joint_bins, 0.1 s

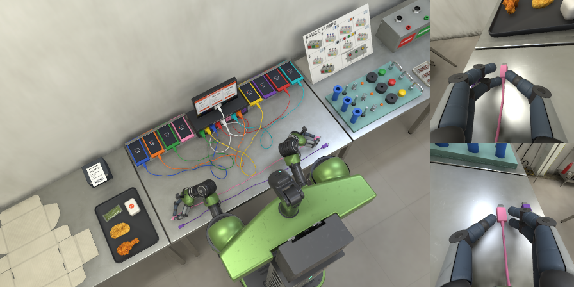R joints 8 -11 126 -39 -75 142, 395 -450 778, -20 -83 -51, -96 5 28, 20, tips 0 -19 145, 12 18 146, -12 18 147. L joints -7 -7 124 -48 -90 153, 393 375 778, -29 81 -51, 94 13 -32, 9, tips 0 13 146, 12 -18 146, -12 -7 142. Torso joints 434. Base. Camera -215 277 2608, 42 -13 -90, -47 -88 -10

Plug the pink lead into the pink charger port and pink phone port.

128 128 128 128 128 128 21 128 134 127 128 128 128 128 118 123 128 128 128 128 128 128 0 128 128 128 128 128 128 128 128 128 128 128 128 128
